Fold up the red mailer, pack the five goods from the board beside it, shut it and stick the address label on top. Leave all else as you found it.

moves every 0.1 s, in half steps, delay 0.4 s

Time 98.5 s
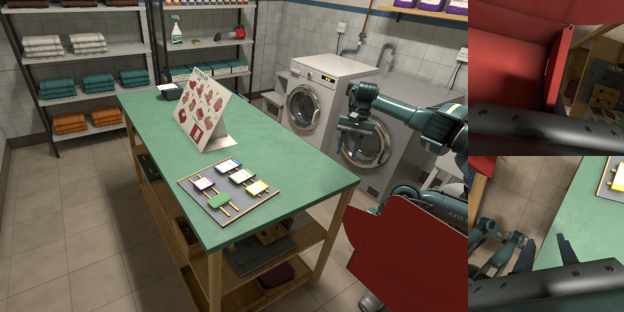C535 R605631443488596475407498536040e640605521 L601666366474595483443499582009e679611336

B532511490
B536512488
B539513487
B543515485
B547516484
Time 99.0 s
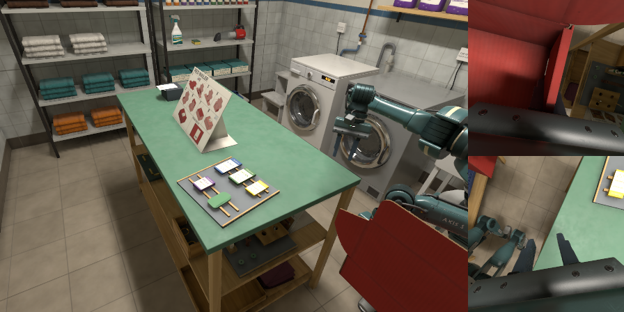C535 R600631439488596475407498538040e637605515 L595666362474595483445499584009e671611329

B551517483
B555518482
B558520481
B561521480
B563521479
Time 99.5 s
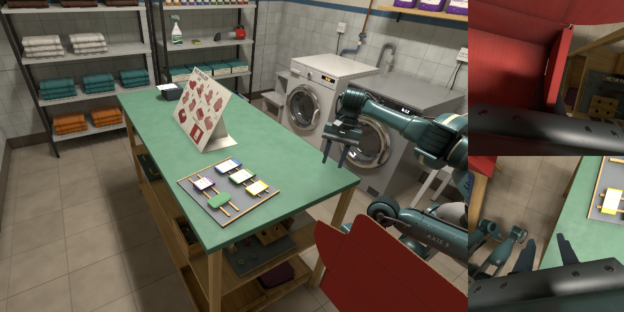C535 R586630426487596476410498543040e627605501 L577666350473595485450499586009e652611314

B565521478
B567522477
B569523477
B570523477
B571523477
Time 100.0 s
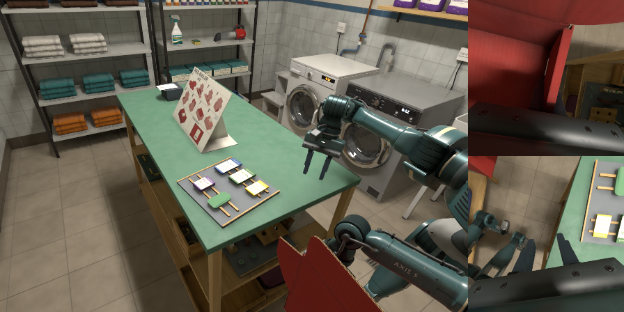C535 R569630412485596477413498548040e613605482 L554666337472595487455499589009e624611294

B572524476
B572524476
B572524476
B571523476
B571523476
